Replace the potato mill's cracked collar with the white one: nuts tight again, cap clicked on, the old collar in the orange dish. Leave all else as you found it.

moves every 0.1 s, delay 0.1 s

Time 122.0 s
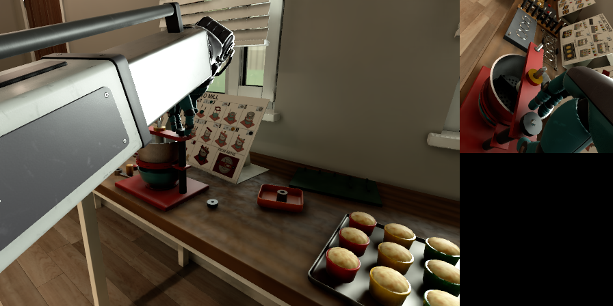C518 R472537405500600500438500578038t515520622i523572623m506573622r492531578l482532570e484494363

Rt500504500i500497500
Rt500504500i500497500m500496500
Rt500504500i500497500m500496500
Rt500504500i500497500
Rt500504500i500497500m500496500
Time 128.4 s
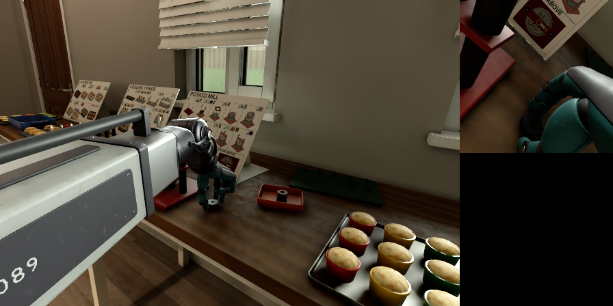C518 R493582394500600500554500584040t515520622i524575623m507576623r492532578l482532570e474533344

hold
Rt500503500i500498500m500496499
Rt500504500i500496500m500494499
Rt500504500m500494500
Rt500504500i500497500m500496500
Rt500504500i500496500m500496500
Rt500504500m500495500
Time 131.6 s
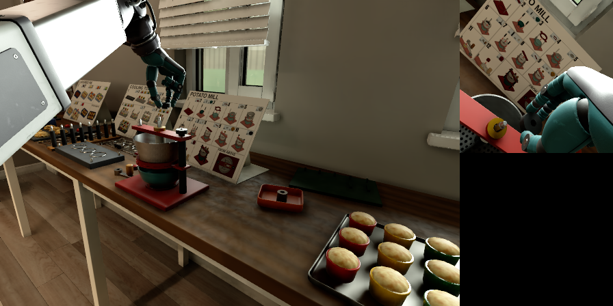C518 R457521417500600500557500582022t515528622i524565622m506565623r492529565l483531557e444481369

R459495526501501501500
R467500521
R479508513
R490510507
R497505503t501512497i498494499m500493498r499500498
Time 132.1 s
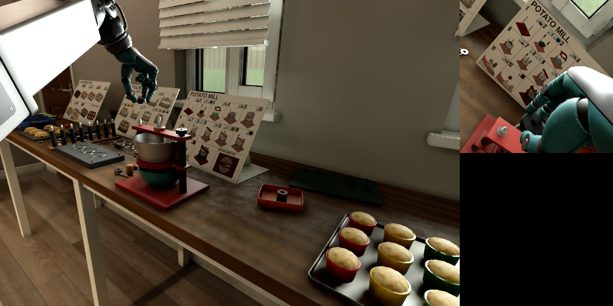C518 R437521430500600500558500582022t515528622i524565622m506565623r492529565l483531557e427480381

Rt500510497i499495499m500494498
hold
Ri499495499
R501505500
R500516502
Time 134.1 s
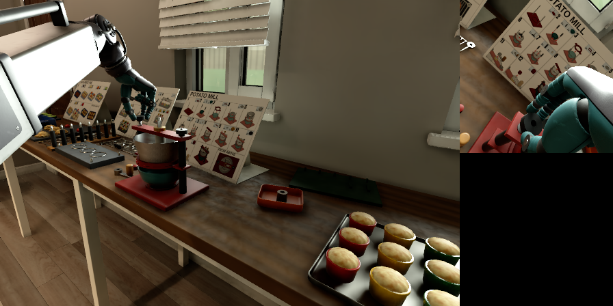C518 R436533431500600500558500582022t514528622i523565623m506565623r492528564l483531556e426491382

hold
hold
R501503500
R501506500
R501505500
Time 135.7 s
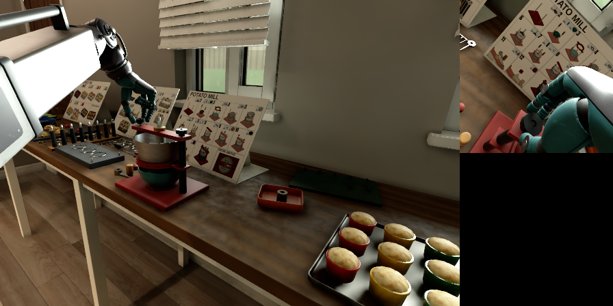C518 R436535431500600500558500582027t514526622i523567623m506568623r492528565l483531557e426492382

Rt501492500i500510500m500510500r500501506l500500505
Rt501492500i500509500m500509500l500501510
Rl500501506
Rr500501503
Rr500501503l500500505
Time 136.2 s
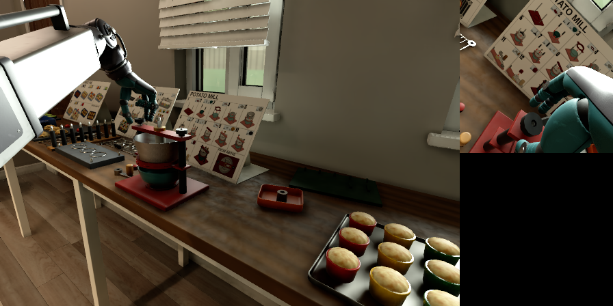C518 R436535431500600500558500582048t515516622i523578623m506579623r492530572l482531564e426492382

Rl500500505
R499500500m501500500r499501503
R486500500r499501503
R476500499l500501502
R491500494
R514500488
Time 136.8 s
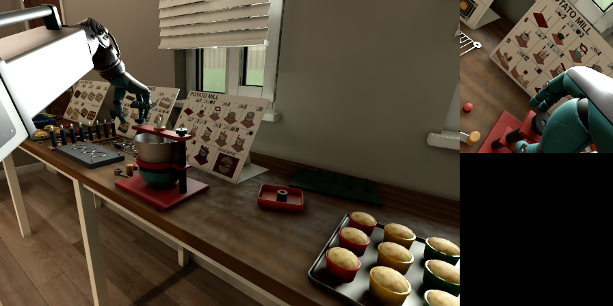C518 R430535431500600500558500582048t515515622i523579623m507579623r491531577l482531569e421492382

R526499482m499499500
R523500477l501501501
R508500474m499497499
R492499476i499493500
R480499491i500491500
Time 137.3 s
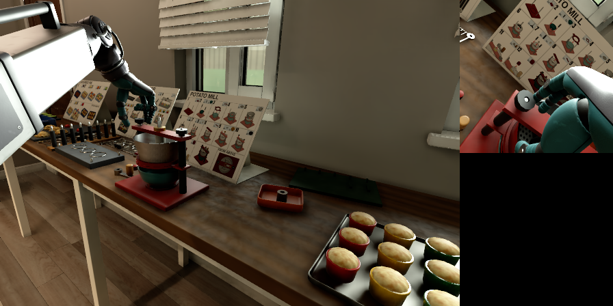C518 R437536422500600501558500582052t515515622i524586623m506579623r491532578l482532570e427493372

R475500508i501490500
R474501519i503496500
R480500522i502501500
R495500525i501503500m501507502
R512501524i500504500m501508502
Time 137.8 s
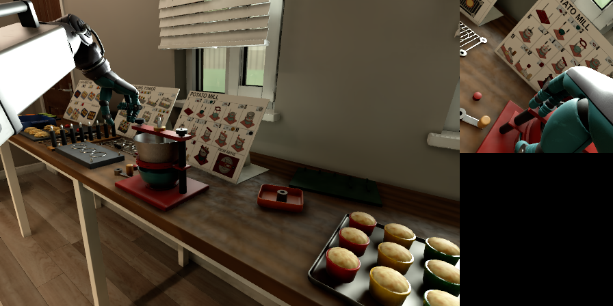C518 R425535425500600500558500581043t515516622i524575623m505573621r491532578l482532570e417493376

R523500509
R528500493m500505501
R527500482
R523500477m499498500
R508500474m499497500
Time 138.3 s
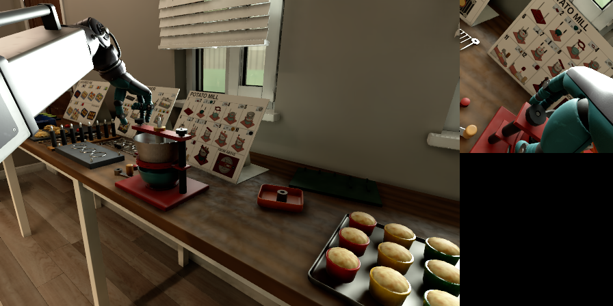C518 R434536427500600500557500582052t515516622i525583623m507583624r491532578l482532570e425493378

R491500476i498493501
R480500491i499491501m500498500
R474500508i501490500m500499499
R472500519i503493500
R478501522i502499500
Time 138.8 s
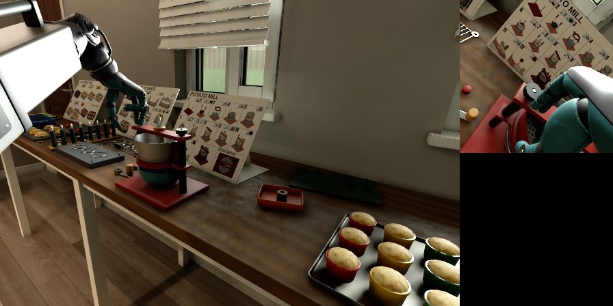C518 R430536420500600501559499581047t515515622i521575623m506580623r491532578l482532570e421493371

R495501525i501502500
R512501524i501504500m502507502
R524500510
R528500493m500505501
R527500482m499502500
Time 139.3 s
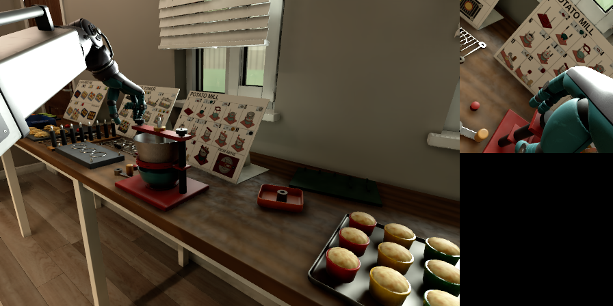C518 R429536430500600500558500582048t515516622i524578623m508580623r491532578l482532570e420493381

R522500477
R508500474m499497500
R492500476i498492500
R480499491i499490500m500498500
R474499507i501490500
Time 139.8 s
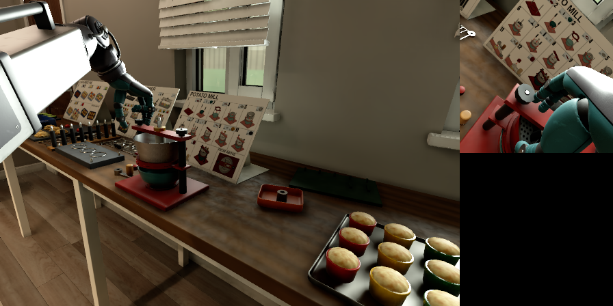C518 R436536419500600501558500581052t515515622i523585623m506580623r491532578l482532570e426494370

R472500519i503494500
R479501522i503501501
R495501525i501503500m501506501
R512501524i501504500m501508501
R523500510
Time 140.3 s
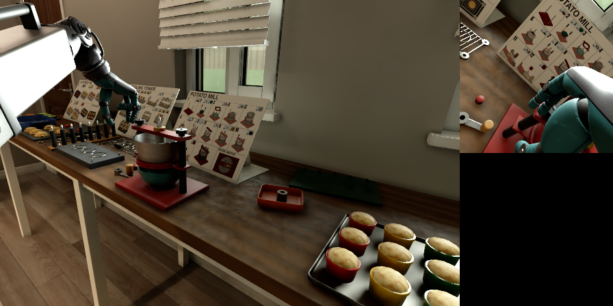C518 R425536427500600500558500581045t515516622i524576623m507576623r491532578l482532570e417493379

R528500493500500500500
R527500482m499500500
R523500479
R514500485m499497500
Ri498494500
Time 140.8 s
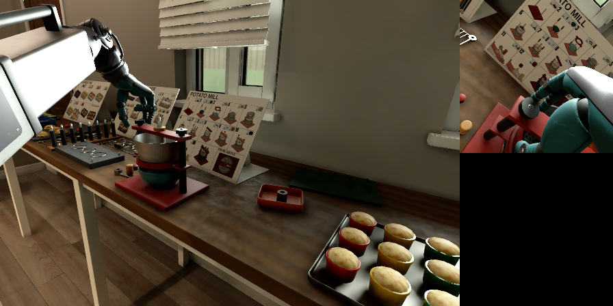C518 R437537425500600500558500582052t515516622i525584623m506581623r491532578l482532570e427494375

R501499499i498494500
Ri499495500
hold
hold
R494500488i500497500
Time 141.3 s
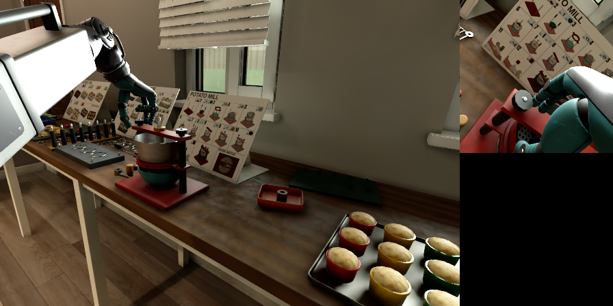C518 R438536423500600500558500582048t515516622i523579623m506580623r491532578l482532570e428494374

R487500479
R479500490i501495500
R475500509
R475500519i501502500
R479500522
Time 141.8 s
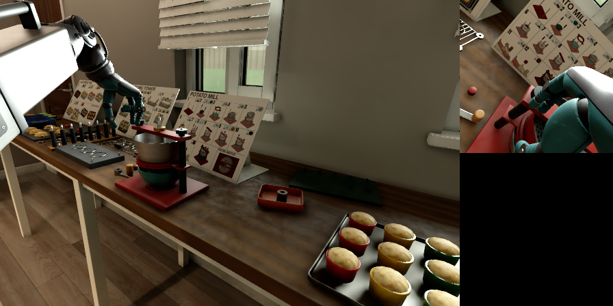C518 R428536421501600500558500581045t515516622i524576623m505576622r491532578l482532570e420494372

R494501526
R512501525m501506501
R524500509i500501500m501502500
R528500491
R528500481m500499500
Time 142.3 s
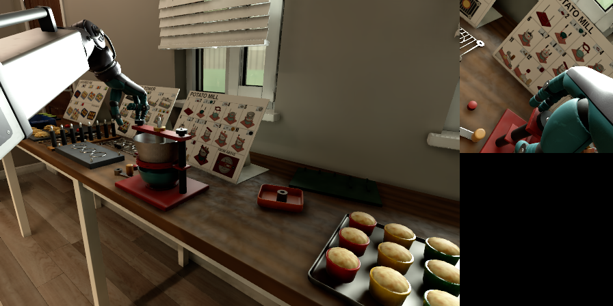C518 R430537430500600500558500582049t515516622i524579623m507581623r491532578l482532570e420493382

R524500477
R509500473m499497500
R491500474i498493501
R478500490i499491500
R473499509i500492500
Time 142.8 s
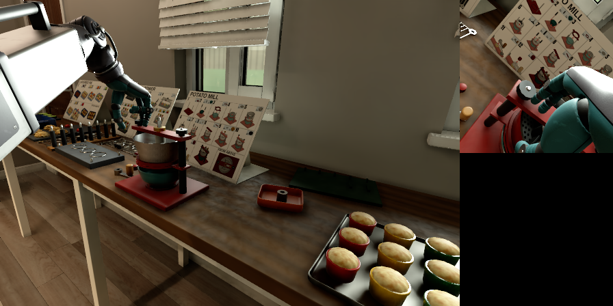C518 R434537418500600500558500581050t515515622i523581623m506579623r491532578l482532570e426494370

R472500520
R478500522i501501500
R493500526i500503500m502507501
R512500525i500503500m501506501
R524500509m500502500
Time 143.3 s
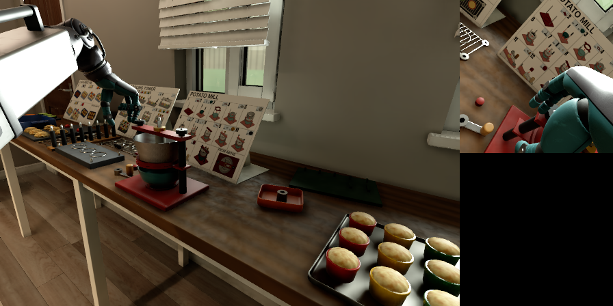C518 R425537429501600500558500581047t515516622i523577623m507579623r491532578l482532570e416494379

R527500494500498501500
R522499496501492500500m499498500
R515499506501483500500
R508500507500471500500
R504500503500460500500
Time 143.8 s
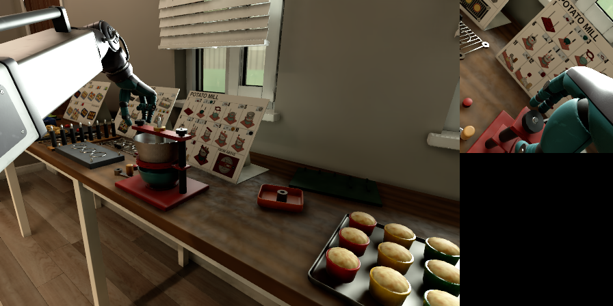C518 R435537431500600500542500591048t515515622i523579623m506579623r491532578l482532570e428494380

R501499500501456500500
R501499500501455500500
R501499500500455501500
R501499501500454501500
R502500501500454501500
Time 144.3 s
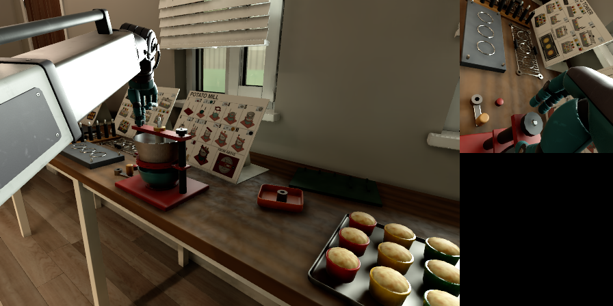C518 R436537431501600500462501593048t515515622i523579623m506579623r491532578l482532570e447493381

R502500500500457501500
R501499500500473501500
hold
hold
hold
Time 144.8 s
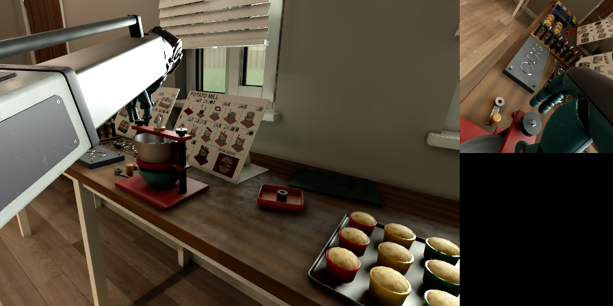C518 R436537431500600500423500564048t515515622i523579623m506579623r491532578l482532570e458493392

Rt500501500i500498500m500497500
Rt500505500i500495500m500494500
hold
Ri500495500m501494500
Rt500502500i500495500m501494500
Rt500504500i500495500m500494500
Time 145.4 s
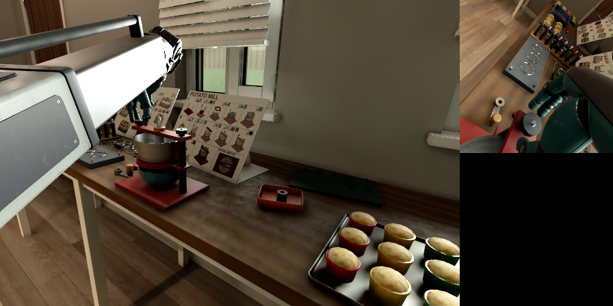C518 R436537431500600500423500564037t515520622i523573623m506572623r491532578l482532570e458493392

Rt500505500i500495500m500494500
Rt500505500i500495500m500494500
Rt500505500i500495500m500494500
Rt499506500i500495500m500499500
Rt499501499i500495499
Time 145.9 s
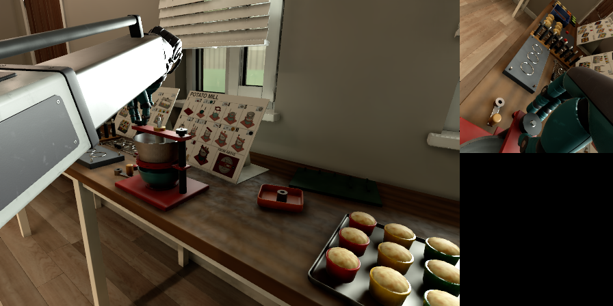C518 R436537431500600500423500564025t515525623i523565623m507565624r491532578l482532570e458493392

Rt500505498i500498499m500495498
Rt501512496i499495499m499490497r500499497l501500498
Rt502516495i499493498m499489496r500499496l501499496
R501499499500503500500l502499496
R501500500500523500500r500499496l502499496
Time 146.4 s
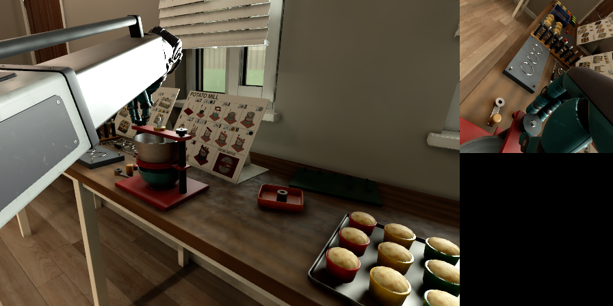C518 R436537431500600500423500564022t515527622i523564623m506564624r491531576l482532567e458493392

R501500500500544500500i499493499r500499496l502500496
R502500499500554500500t502517495m500490496r500499496l501499496
R502500499500556500500t503519494i499492498m500488495r500499496l501499496
R502500500500556500500t505520494i499491498m499486495r500499496l501499496
R502500500500556500500m499485494r500499496
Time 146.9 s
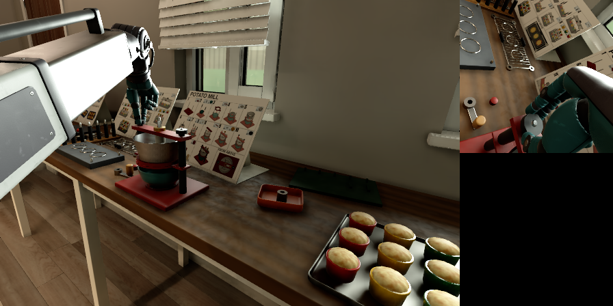C518 R435537431499600499496501600021t513528621i524563623m507565624r491529571l484530561e443494380

R502500499500557500500t507519494i498492498r500499496
R502501499499557499500r500500496l500501499
R502501499499557499500t509519494m498483494r500500496
R502500499499553499500
R502500498499535499500t511519494m498483493r500500496l500501499
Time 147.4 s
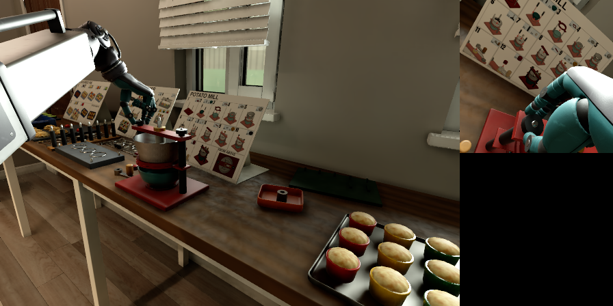C518 R435537432499600501584500555020t511529621i524561623m508566624r492529567l483531557e421493386

Rm498481492
Rt514519494
hold
Rt511514496i498495499m499486495
R502501498t504505499i499498500m500495499r500500499
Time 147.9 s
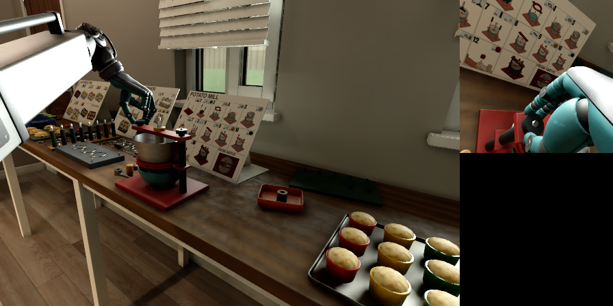C518 R435537432500600501593499538020t510529621i525561622m507566624r492529564l483531556e416493393

Rt499500500i500500499m500501500r500500501
Rt500499500i500501500r500500501
Rr499500500
R502500498t501499500i499502500m500500499r500500499
Rt501497500i499505500m500503499r500500499
Rt503493500i499511500m500508499r500500503l500499504
